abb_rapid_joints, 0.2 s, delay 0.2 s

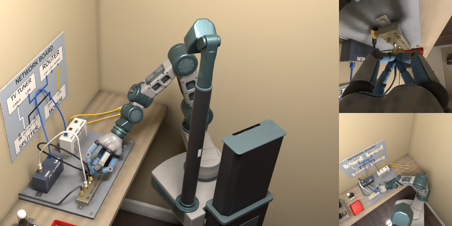R joints 21 -93 11 133 -27 -9 -72, 215 412 90, -22 75 -62, -80 23 56, 8, tips 0 -14 157, 14 0 157, 0 13 156, -13 0 156. Torso joints 552. Base. Camera -910 912 1312, 64 -47 -61, -55 -83 7
MoveAbsJ [21.0,-92.5,10.6,132.9,-26.7,-8.7,-72.0], vmax, fine, tool0;
g_MoveTo 7.8;
Set_thumb [0.0,-13.8,157.4];
Set_index [14.0,0.0,157.4];
Set_middle [0.0,13.0,156.1];
Set_ring [-13.3,0.0,156.3];
Set_torso [552.3];
Set_base [0.0,0.0,0.0];

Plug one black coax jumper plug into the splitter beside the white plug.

MoveAbsJ [21.8,-92.1,11.9,133.3,-28.7,-11.1,-73.7], vmax, fine, tool0;
g_MoveTo 0.0;
Set_index [14.0,0.0,158.0];
Set_middle [0.0,4.7,151.8];
Set_ring [-1.4,0.0,150.2];
Set_base [-0.1,0.0,0.0];
